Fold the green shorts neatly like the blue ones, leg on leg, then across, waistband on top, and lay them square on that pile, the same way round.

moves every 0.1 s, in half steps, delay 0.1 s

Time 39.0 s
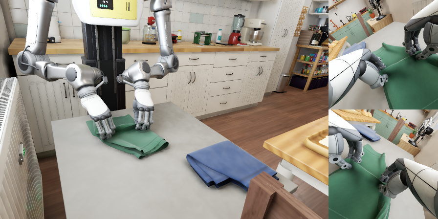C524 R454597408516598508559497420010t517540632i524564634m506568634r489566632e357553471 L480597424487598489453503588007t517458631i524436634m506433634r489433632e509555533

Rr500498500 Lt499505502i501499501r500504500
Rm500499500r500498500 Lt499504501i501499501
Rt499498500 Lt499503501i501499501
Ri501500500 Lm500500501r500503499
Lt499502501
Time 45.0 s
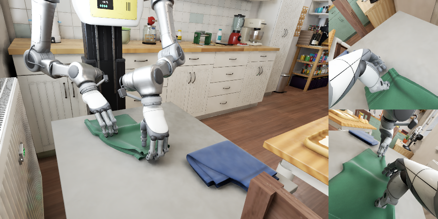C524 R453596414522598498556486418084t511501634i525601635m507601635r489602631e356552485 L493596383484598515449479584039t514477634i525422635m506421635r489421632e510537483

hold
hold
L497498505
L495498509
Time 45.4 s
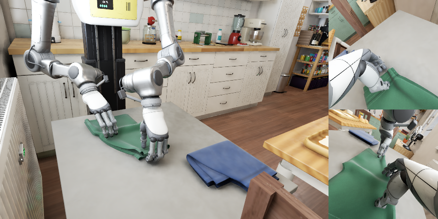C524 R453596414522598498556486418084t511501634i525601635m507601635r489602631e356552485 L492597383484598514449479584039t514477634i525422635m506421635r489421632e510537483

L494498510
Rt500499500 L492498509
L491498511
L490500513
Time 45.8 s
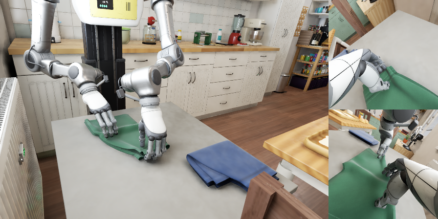C524 R453596414522598498556486418085t510500634i525601635m507601635r489602631e356552485 L491597385484598514449479584039t514477634i525422635m506421635r489421632e510538485

L489500515
L489498515
L490498513
L491500511
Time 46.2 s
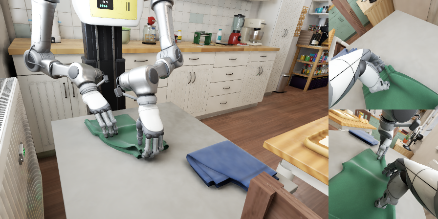C524 R453596414522598498556486418085t510500634i525601635m507601635r489602631e356552485 L488597387484598514449479584040t514477634i525421635m506421635r489421632e509540487

Rt500501500 L490500513
L490498513
L492498509
L493500508
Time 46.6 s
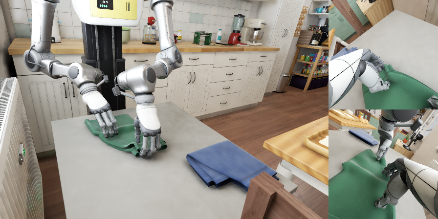C524 R453596414522598498556486418084t510501634i525601635m507601635r489602631e356552485 L487597389484598514449479584040t514477634i525421635m506421635r489421632e509541488

hold
hold
hold
L504498498
Rt500500501 L508498493498500499500
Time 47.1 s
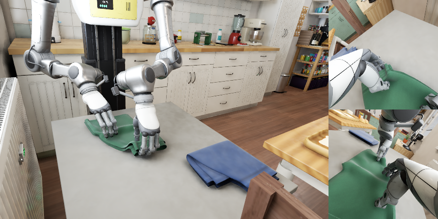C524 R453596414522598498556486418084t510501634i525601635m507601635r489602631e356552485 L486597390484598514449479584039t514477634i525421635m506422635r489421632e508541488

L511500490
L512500491498500499500
L513498489
L514498487496500500500m500498500
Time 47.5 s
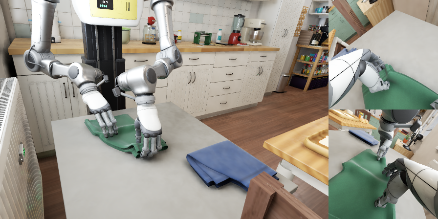C524 R453596414522598498556486418084t510501635i525601635m507601635r489602631e356552485 L488597387484598514449480584039t514477634i525421635m506422635r489421632e509540487

Rt500500499 L513498486
L514498487497500498500
L514498487
Rt500499500 L512498488497500498500
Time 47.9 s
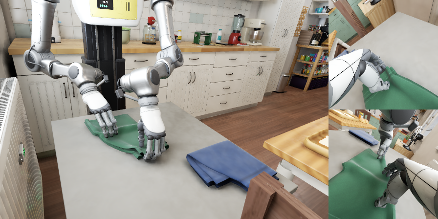C524 R453596414522598498556486418084t510501634i525601635m507601635r489602631e356552485 L491597384485598511449483584040t514477634i525422635m506421635r489421632e510539485

L510498492
L508498493m500501500
L506490497498500499500
L503482502497500498500
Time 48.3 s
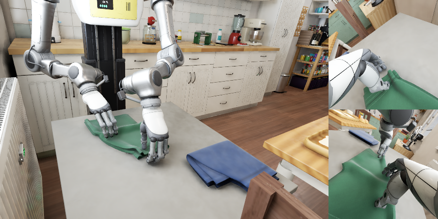C524 R453596414522598498556486418085t510500634i525601635m507601635r489602631e356552485 L493597381486598510449484584040t514477634i525422635m506421635r489421632e510538484

L501478505495500497500e513500505
L502476508
Rt500500499 L502476513497500498500
R499500502 L501476519495500497500
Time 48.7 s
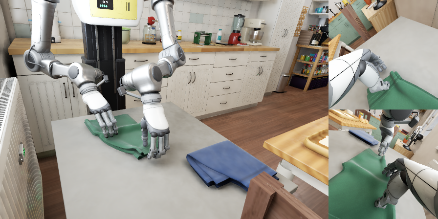C524 R453596414522598498556486418085t510500634i525601635m507601635r489602631e356552485 L494592382488599507449487585040t514477634i525422635m506421635r489421632e513538486

L498476527495500497500
Rt500501500 L498478531494500499500
R501498503 L498480538494500499500
L497482545495500497500
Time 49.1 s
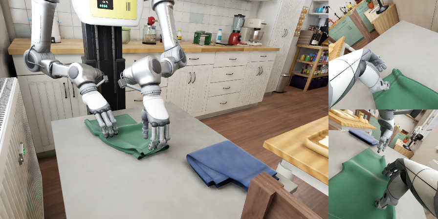C524 R453596414522598498556486418084t511501633i525601635m507601635r489602631e356552485 L494588387489599503448492585040t514477634i525422635m506421635r489421632e514541491

Rt500500501 L495486553495500497500
L494490559495500497500
L490494561495500497500e511518553
L489498563495500497500
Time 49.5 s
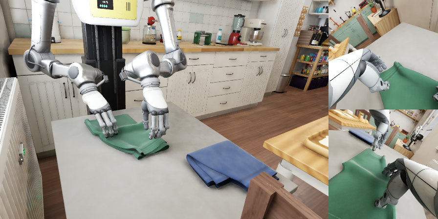C524 R453596414522598498556486418084t510501634i525601635m507601635r489602631e356552485 L493585399492600498448498586040t514477634i525422635m506421635r489421632e517547505

L489500563495500497500
L486504564497500498500
L484506563497500498500
L484508560497500498500
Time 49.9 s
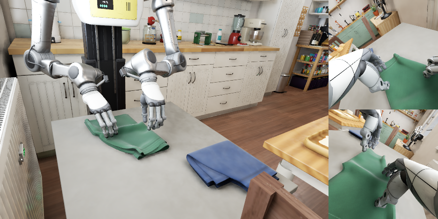C524 R453596414522598498556486418084t510501634i525601635m507601635r489602631e356552485 L490585412494600494448502585040t514477634i525422635m506421635r489421632e517551519

L485508554497500498500e502508548
Rt500499500 L485508549497500498500
L485510542
L488508537498500499500
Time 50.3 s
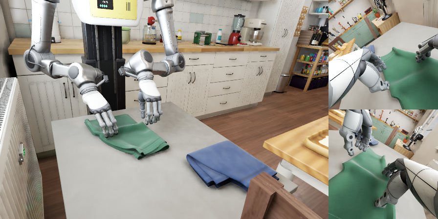C524 R453596414522598498556486418084t510501634i525601635m507601635r489602631e356552485 L487587422496599491448506585040t514477634i525422635m506421635r489421632e517552527

L492504521
Rt500500499
hold
hold
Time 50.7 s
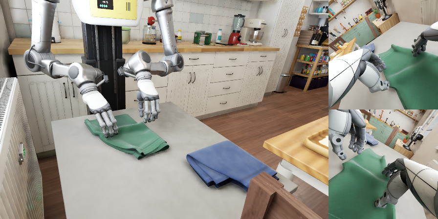C524 R453596414522598498556486418084t510501634i525601635m507601635r489602631e356552485 L486588427496599490448507585040t514477634i525422635m506421635r489421632e516553531

R499494502t500498500i500502500m500501500r500501500 L499502502t500502500i500498500m500498500r500497500
R500490500503498499500t499496500i500503500m500503500r500503500 L496506502t499506500i500494500m500494500r500494500
R503488499504498500500t499497500 L495508504498502499500t499509500i500491500m500491500r500491500
R503488499504500500500t500499500 L496510502t498509500i500491500m500491500r500491500
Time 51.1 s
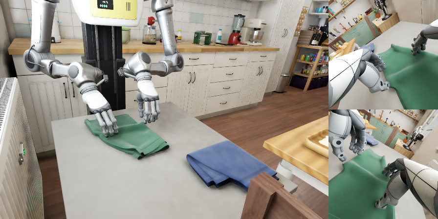C524 R453595414522598500556487418089t510498633i525603635m507603635r489604631e355552483 L485589427496599490448507585047t513481634i525417635m506417635r489417632e515553532

R504488498504500500500 L498514503
R505488496504498500500 L496518502
R506492494504498500500 L496518502
R507496495506500501500 L496518502
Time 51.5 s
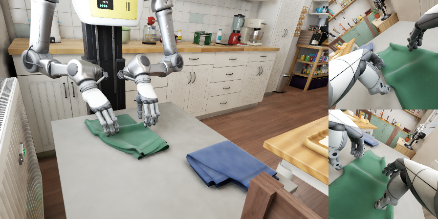C524 R454593413522598503557490418090t510497633i525604635m507604635r489605631e356553479 L485593427496599489449507586062t512488634i525410635m506410635r489409632e515553533

R508496493506500501500 L498518503500502500500e504498500
R510496494 L498514503e507498500
R509500496503498502500 L501512503
R508500498504498500500 L501510503
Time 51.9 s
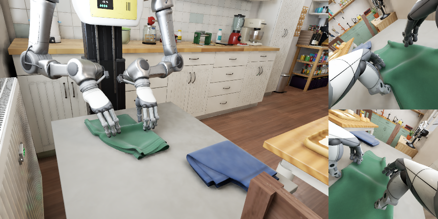C524 R456592412521598507557493418090t510497633i525604635m507604635r489605631e357553476 L484596428496599490450507586062t512488634i525410635m506410635r489409632e515553533

R506498497504500500500 L499508502498500499500
R504498498 L499504502
L499502502
R502500501
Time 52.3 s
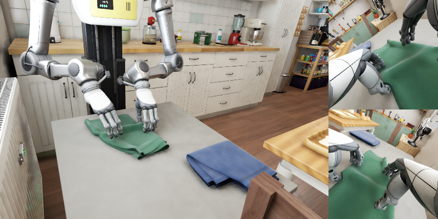C524 R458593411520597510557496418090t510497633i525604635m507604635r489605631e359553474 L485598428497599489450508586062t512488634i525410635m506410635r489409632e515553533

hold
hold
Lt500497500i500502500m500501500r500502500
Lt501493500i500505500m500505500r500505500
Lt502490500i500509500m500508500r500508500
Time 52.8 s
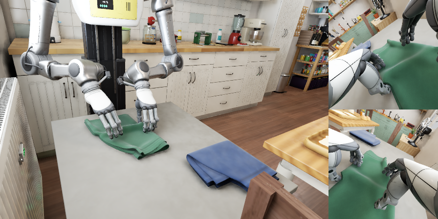C524 R458593411520597510557496418090t510497633i525604635m507604635r489605631e359553473 L485598428497599489450508586062t512488634i525411635m506410635r489410632e515553533

Lt502488500i500510500m500511500r500510500
Lt502489500i500511500m500512500r500511500
Lt501491500i500511500m500512500r500511499
Lt501491500i500505500m500510500r500506499
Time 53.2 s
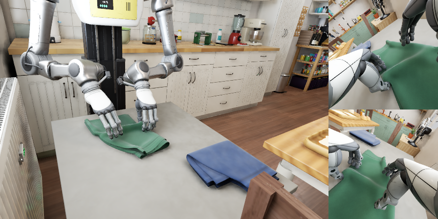C524 R458593411520597510557496418090t510497633i525604635m507604635r489605631e359553473 L484598427497599489450508586040t514477634i525422636m507420635r489421632e515553533

Lt500498500i500505500m500505500r500505500
Lt500497500m500504500
Lt500497499i499503499m500502499r500504500
Lt501484496i499509497m500505498r500505500
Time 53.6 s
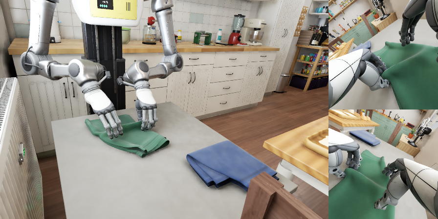C524 R458593411520597510557496418090t510497633i525604635m507604635r489605631e359553474 L484598427497599489450508586026t515471634i525430636m507428635r489429632e515553533

Lt502475492i498514496m500508498r500505500
Lt502480493
Lt500490496i499506498r500502500
Lt499497500i500504499r500503500
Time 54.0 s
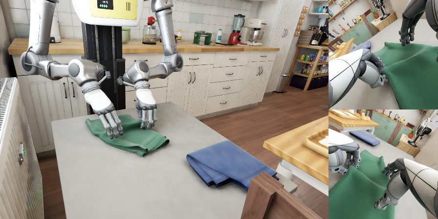C524 R458593411520597510557496418090t510497633i525604635m507604635r489605631e359553474 L484598427497599489450508586002t518455630i524438634m507434633r489435631e515553533

Lt498501502i500502500m500501501
Lt498503502i500501500m500500501r500503500
Lt499504501i500501500r500503500
Lt499503501i500500501m500501501
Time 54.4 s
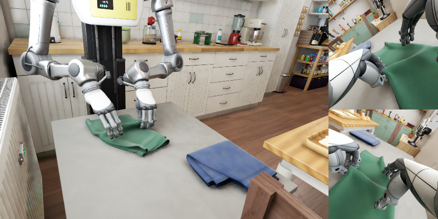C524 R458593411520597510557496418090t510497633i525604635m507604635r489605631e359553474 L484598428497599489450508586005t517458632i524438634m507435634r489438632e515553533

Lt499503501m500500501
Lt499503501i501499501
L501500503r500501500
hold
L499500502
Lt500501500
hold
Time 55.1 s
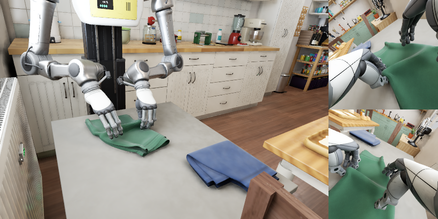C524 R458593411520597510557496418090t510497633i525604635m507604635r489605631e359553473 L484598428497599489450508586011t516464634i525438635m507436635r489441632e515553533

Li500499500
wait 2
Lt500494499i499503499m500502500
Lt501483495i499509497m500505499
Lt503473489i498514494m499508497
Lt503474488i498514494m499508496r500501500
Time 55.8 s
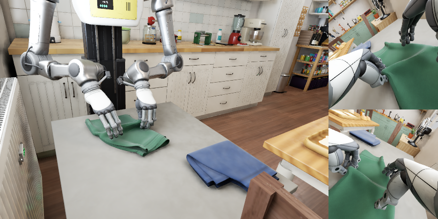C524 R458593411520597510557496418090t510497633i525604635m507604635r489605631e359553473 L484598427497599489450508586002t518457632i525440634m507438634r489441632e515553533

Lt502477489i497515494m499507497
Lt502477490m500506498
Lt502477489m500506498r499501500
Lt502477489i498517493m500507498r499502500
Lt502476489i498518493r500502500
Lt502476489
Lt502476489m500507497r500501500
Lt502475488i497518493m500508497r500502500
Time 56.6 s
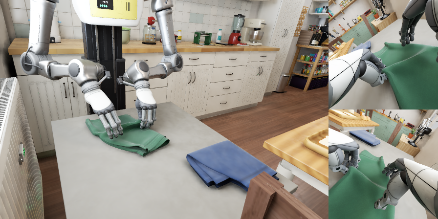C524 R458593411520597510557496418090t510497633i525604635m507604635r489605631e359553474 L484598427497599489450508586000t518455632i525440635m506441634r489444632e515553533

Lt503475488
L501498503t503475488i497519492
L499492502t503474488m499508496
L499486502502500501500t503474488i495518492m499509496r500501500
L500480500t503474488
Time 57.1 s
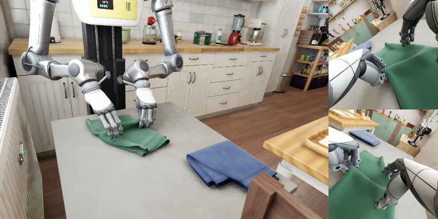C524 R458593411520597510557496418090t510497633i525604635m507604635r489605631e359553473 L484597428497599489450508586000t518454632i529442635m506441634r489446632e515553533

L498476499502500501500t503475488
L498472499t503475488i494519492
L497470498502500501500t503475487i495520491
L495468497t503475488i496521491e505496484
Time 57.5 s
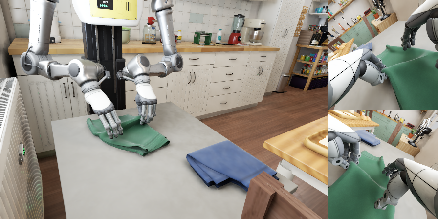C524 R458593411520597510557496418090t510497633i525604635m507604635r489605631e359553474 L484591427496599491450506586000t518453632i525438636m505443634r489446632e515553532

L495468497502500501500t503475488r500501500
L495470497t503475488
L493472496502500501500t503475487i500523490
L495474497502500501500t503474487m501507497
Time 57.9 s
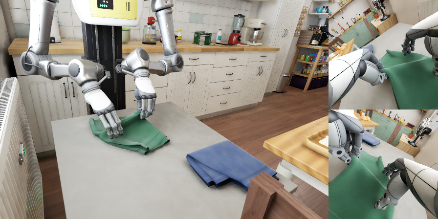C524 R458593411520597510557496418090t510497633i525604635m507604635r489605631e359553474 L483584426495600492450505586000t518453632i518437636m505444634r489447632e514553528

L495476497502500501500t503474487
L495480497t503474487
L496488500t503474487
L497494501t503474487
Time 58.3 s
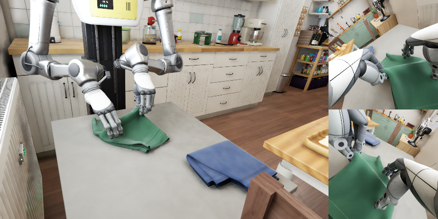C524 R458593411520597510557496418090t510497633i525604635m507604635r489605631e359553474 L482581425494600492450504586000t518453632i518437636m506443634r489447632e514553526

Lt503474487
Lt503474487
Lt503474487
R501498503503500499500t500503500i500498500m500498500r500498500 L501496503t503474487
R503498502 L500494500502500501500t503474487
R503498502502500497500e497500489 L498492499503500499500t503474487
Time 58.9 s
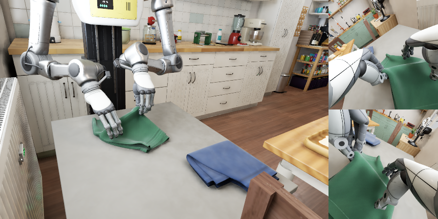C524 R458593411521597511557497418088t510499633i525603635m507603635r489604631e359553473 L482580425494600493450504586000t518453632i518437636m506443634r489447632e513553526

R505500503505500496500 L497490498t503474487
R506500501506502494500 L494488499t503474487
R506502501506502494500 L494488499503500499500t503474487
R507504504506502494500 L497488498t503474487
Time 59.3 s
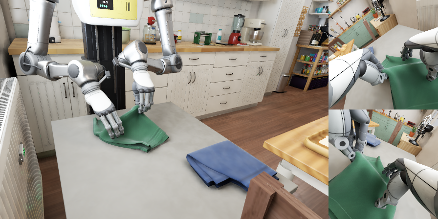C524 R459593411524596514557498418086t510500633i525602635m507602635r489603631e359553472 L481578425495600494450503586000t518453632i518437636m506443634r489447632e512553523

R507504504507502492500 L495486497503500499500t503474487
R505506503506502494500 L495486497503500499500t503474487
R502506504506502494500 L497488498503500499500t503474487e503496483
R503504502505502496500 L497490498503500499500t503474487
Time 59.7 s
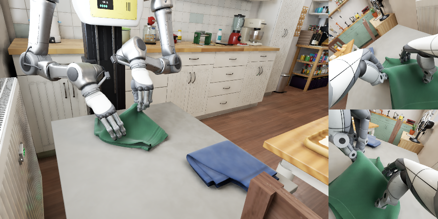C524 R461594412529594518556499417086t510500633i525602635m507602635r489603631e359553472 L480576424495600496450501586000t518453632i518437636m506443634r489447632e512552520

R503504502504502498500 L497492501t503474487
R502502504502500497500 L497494501t503474487
R501500503 Lt503474487
R499498502500500500500 Lt503474487
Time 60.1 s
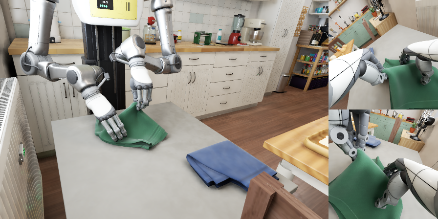C524 R462595412531593520555500416086t510500633i525602635m507602635r489603631e359553472 L479575423496600497450500586000t518453632i518437636m506443634r489447632e512552519

Lt503474487
L502498501t503474487
Lt503474487
Rt501504500i500498500m500498500r500498500 Lt503474487
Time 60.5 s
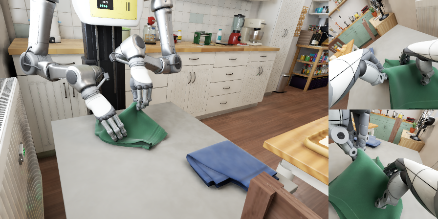C524 R462595412531593521555500416086t510500633i525602635m507602635r489603631e359553472 L479575423496600497450500586000t518453632i518437636m506443634r489447632e512552519

Rt501507500i500494500m500495500r500495500 Lt503474487
Rt502510501i500491500m500492500r500492500 Lt503474487
Rt502510501i500490500m500490500r500490500 Lt503474487
Rt502511500i500490500m500489500r500489500 Lt503474487
